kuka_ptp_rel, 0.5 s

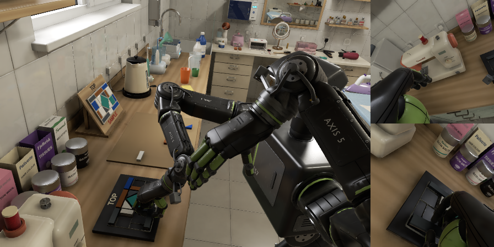R joints 101 20 -109 120 59 -90 122, 428 -47 35, 0 2 -100, 95 -32 0, 5, tips 17 32 107, 18 60 108, 7 45 63, -10 43 56, -22 42 51. L joints 144 51 -80 116 110 -105 69, 315 186 384, 0 0 -100, -100 0 0, 96, tips 15 12 123, 21 -106 124, 4 -106 125, -13 -107 122, -28 -104 102. Torso joints 388. Base. Camera 490 589 725, -21 -85 -48, -98 19 7

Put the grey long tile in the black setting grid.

R: PTP_REL {A1 0.11, A2 0.43, A3 0.01, A4 0.42, A5 0.00, A6 -0.05, A7 -0.05}
R: GRIP(0.0)
